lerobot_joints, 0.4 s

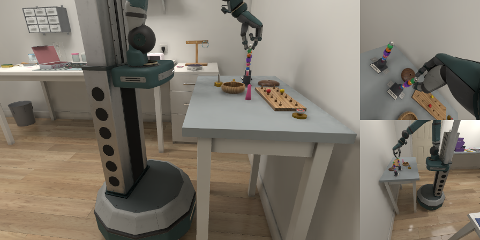R joints -16 -1 126 18 0, 496 141 969, 0 0 -100, 96 28 0, 7, tips 11 31 125, 19 62 126, 7 44 74. Torso joints 526. Base. Camera 477 -845 1033, -27 88 -39, 96 28 -3
{"j1.pos": -16.1, "j2.pos": -1.0, "j3.pos": 125.7, "j4.pos": 18.2, "j5.pos": -0.1, "grip.pos": 8, "thumb_x.pos": 11.3, "thumb_y.pos": 31.1, "thumb_z.pos": 124.7, "index_x.pos": 19.3, "index_y.pos": 62.4, "index_z.pos": 126.2, "middle_x.pos": 6.7, "middle_y.pos": 44.2, "middle_z.pos": 73.7, "t1.pos": 525.6, "forward.pos": 0.0, "left.pos": 0.0, "turn_left.pos": 0.0}

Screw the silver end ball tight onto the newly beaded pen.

{"j1.pos": -16.0, "j2.pos": -0.9, "j3.pos": 125.7, "j4.pos": 18.2, "j5.pos": -0.2, "grip.pos": 0, "thumb_x.pos": 6.6, "thumb_y.pos": 42.0, "thumb_z.pos": 124.8, "index_x.pos": 24.2, "index_y.pos": 52.4, "index_z.pos": 125.5, "middle_x.pos": 6.8, "middle_y.pos": 44.1, "middle_z.pos": 73.0, "t1.pos": 525.7, "forward.pos": 0.1, "left.pos": 0.0, "turn_left.pos": 0.0}
